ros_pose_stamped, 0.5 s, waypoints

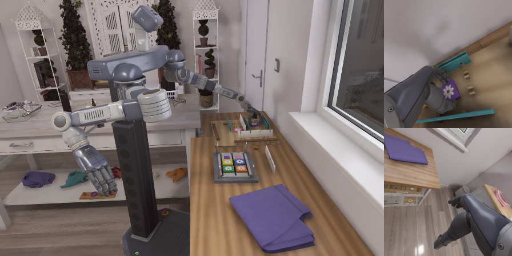R 140 -526 255, 0 0 -100, 96 -27 0, 96, tips 15 -12 123, 21 106 124, 4 106 125, -13 107 122, -28 104 102. L 453 669 23, 0 0 -100, -82 -58 0, 47, tips 15 -16 124, 24 -78 125, 6 -78 125, -10 -40 62, -21 -39 56. Base. Camera 716 -1077 755, -36 84 -40, 93 37 -5
right_pose: {position: {x: 0.1396, y: -0.5257, z: 0.2545}, orientation: {x: -0.796, y: -0.606, z: -0.001, w: 0.000}}
right_gripper: {position: 0.0960}
right_thumb: {thumb_x: 0.0150, thumb_y: -0.0120, thumb_z: 0.1231}
right_index: {index_x: 0.0211, index_y: 0.1057, index_z: 0.1242}
right_middle: {middle_x: 0.0040, middle_y: 0.1063, middle_z: 0.1253}
right_ring: {ring_x: -0.0125, ring_y: 0.1067, ring_z: 0.1216}
right_little: {little_x: -0.0281, little_y: 0.1044, little_z: 0.1022}
left_pose: {position: {x: 0.4534, y: 0.6689, z: 0.0227}, orientation: {x: 0.888, y: -0.460, z: 0.000, w: 0.000}}
left_gripper: {position: 0.0472}
left_thumb: {thumb_x: 0.0154, thumb_y: -0.0157, thumb_z: 0.1244}
left_index: {index_x: 0.0235, index_y: -0.0779, index_z: 0.1253}
left_middle: {middle_x: 0.0062, middle_y: -0.0780, middle_z: 0.1251}
left_ring: {ring_x: -0.0099, ring_y: -0.0400, ring_z: 0.0624}
left_little: {little_x: -0.0208, little_y: -0.0393, little_z: 0.0564}
base: {forward: 0.0000, left: 0.0000, turn_left: 0.000}

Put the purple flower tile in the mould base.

right_pose: {position: {x: 0.1398, y: -0.5256, z: 0.2545}, orientation: {x: -0.796, y: -0.606, z: -0.001, w: 0.001}}
left_pose: {position: {x: 0.4533, y: 0.6691, z: 0.0308}, orientation: {x: 0.888, y: -0.460, z: 0.000, w: 0.000}}
left_gripper: {position: 0.0326}
left_thumb: {thumb_x: 0.0163, thumb_y: -0.0314, thumb_z: 0.1213}
left_index: {index_x: 0.0225, index_y: -0.0689, index_z: 0.1242}
left_middle: {middle_x: 0.0061, middle_y: -0.0690, middle_z: 0.1230}
left_ring: {ring_x: -0.0097, ring_y: -0.0404, ring_z: 0.0576}
left_little: {little_x: -0.0207, little_y: -0.0394, little_z: 0.0523}
base: {forward: 0.0000, left: -0.0001, turn_left: 0.000}
